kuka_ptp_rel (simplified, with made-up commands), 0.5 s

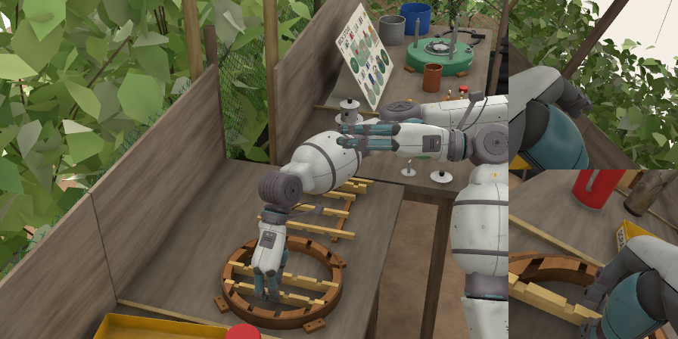R joints 117 6 -82 57 96 -56 -26, 897 214 37, -1 4 -100, 33 94 4, 7, tips 21 42 153, 35 68 155, 9 71 154. L joints 89 37 -24 142 10 -92 112, 693 151 454, 81 -55 -19, -58 -76 -29, 119, tips 21 13 152, 30 -130 154, 6 -130 154. Torso joints 291. Camera 769 1303 1123, 12 -82 -55, -99 -11 -5

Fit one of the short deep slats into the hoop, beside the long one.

R: PTP_REL {A1 1.75, A2 0.64, A3 -0.18, A4 1.13, A5 0.94, A6 -0.86, A7 1.00}
R: GRIP(10.7)
R: SET_thumb({thumb_x -2.4, thumb_y -12.4, thumb_z 2.4})
R: SET_index({index_x 2.1, index_y 7.4, index_z 2.0})
R: SET_middle({middle_x 0.2, middle_y 6.4, middle_z 2.3})
L: PTP_REL {A1 0.03, A2 -0.03, A3 -0.04, A4 0.17, A5 -0.06, A6 -0.16, A7 0.01}
